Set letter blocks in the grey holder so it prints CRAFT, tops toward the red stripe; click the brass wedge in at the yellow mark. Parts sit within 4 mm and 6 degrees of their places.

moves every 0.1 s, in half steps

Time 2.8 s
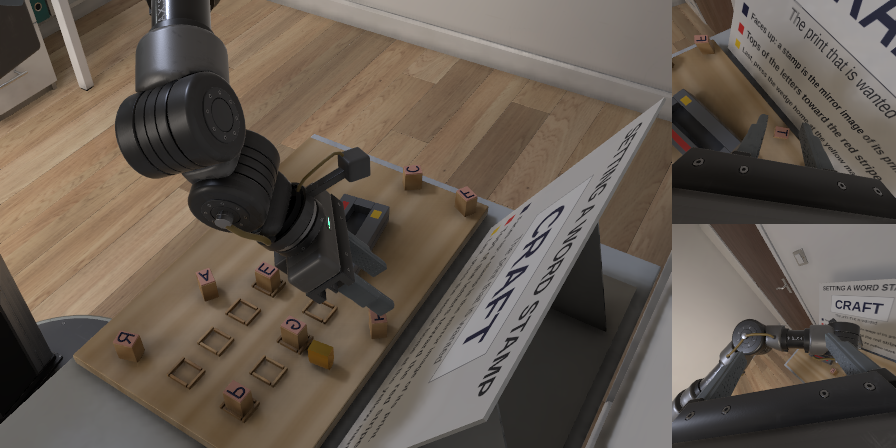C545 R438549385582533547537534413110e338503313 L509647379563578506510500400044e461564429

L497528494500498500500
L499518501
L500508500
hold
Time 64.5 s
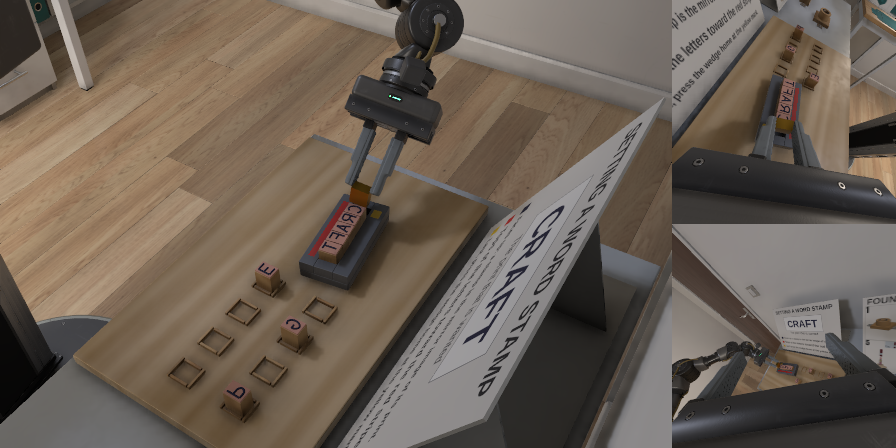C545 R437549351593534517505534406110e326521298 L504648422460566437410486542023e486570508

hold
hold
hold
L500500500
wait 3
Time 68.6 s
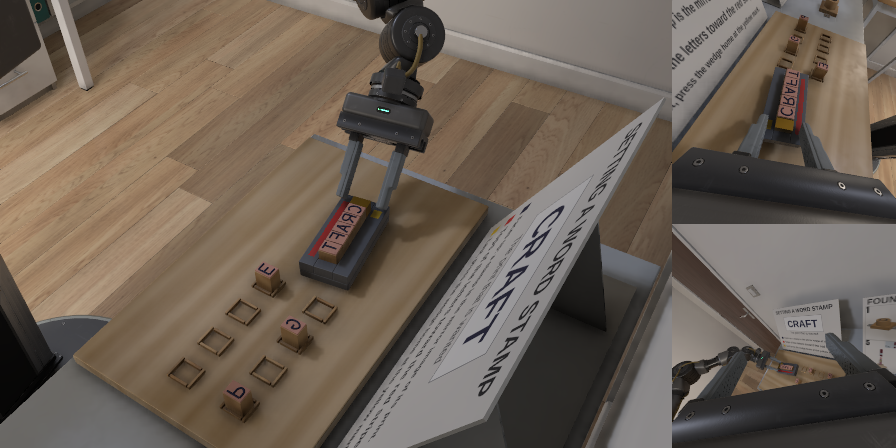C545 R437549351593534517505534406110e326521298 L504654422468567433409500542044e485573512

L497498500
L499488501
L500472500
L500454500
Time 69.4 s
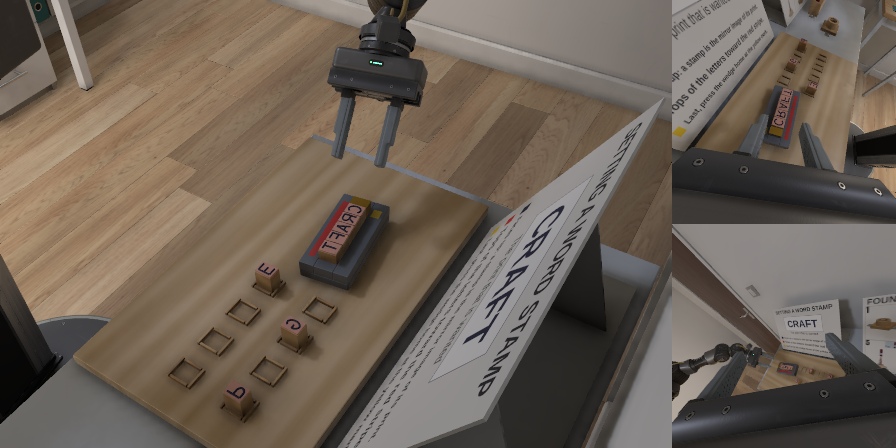C545 R437549351592534517505534406110e326521298 L503636425477568431405500532044e483563520

L483442534504460499500
L482452533504460499500
L488470524504468501500
L493484513503480500500
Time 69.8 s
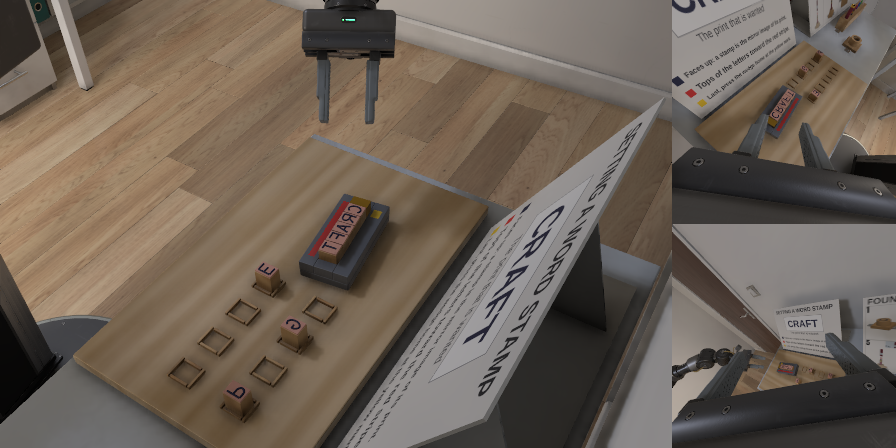C545 R437549351593534517505534406110e326521298 L500627431495570429400500506044e476558534

L497496506503490500500
hold
hold
hold
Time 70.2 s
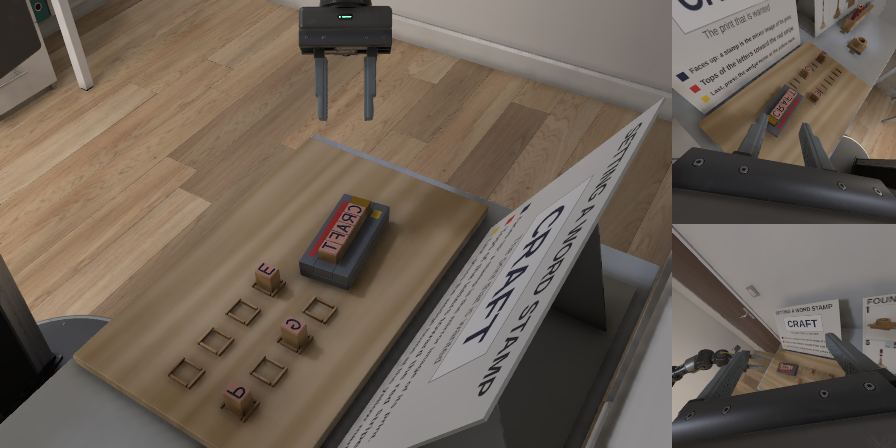C545 R437549351593534517505534406110e326521298 L500627431498571430400500503044e476558535

hold
hold
hold
hold
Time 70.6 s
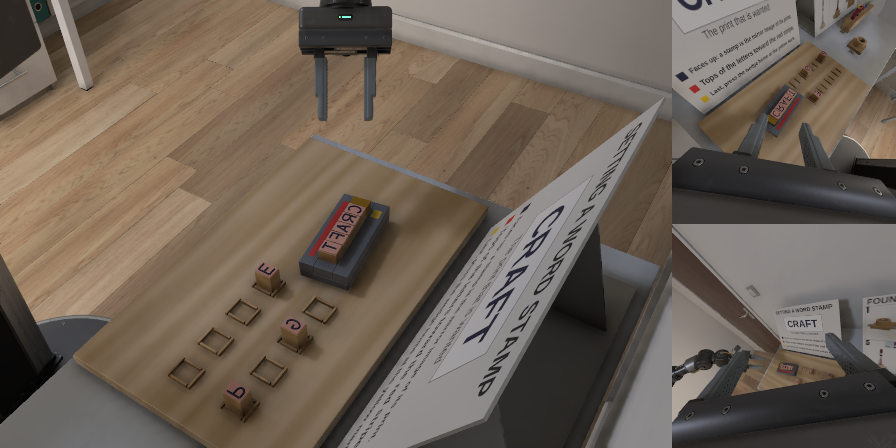C545 R437549351593534517505534406110e326521298 L500627431498571430400500504044e476558535

hold
hold
hold
hold
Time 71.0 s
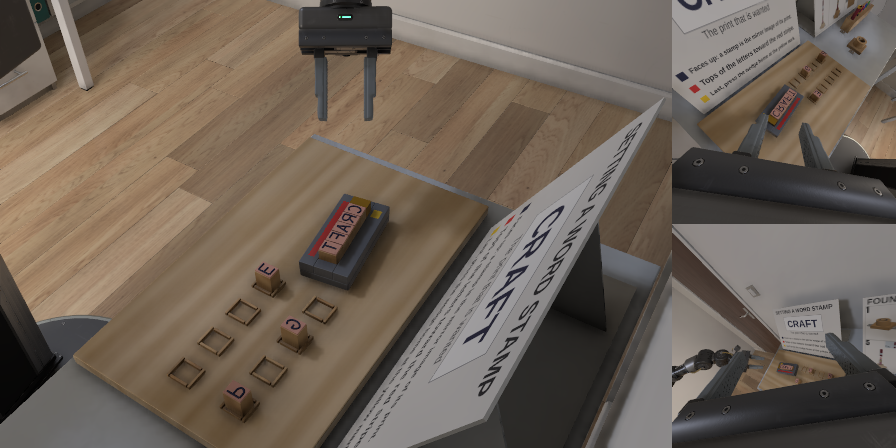C545 R437549351593534517505534406110e326521298 L500627431498571430400500504044e476558535

done
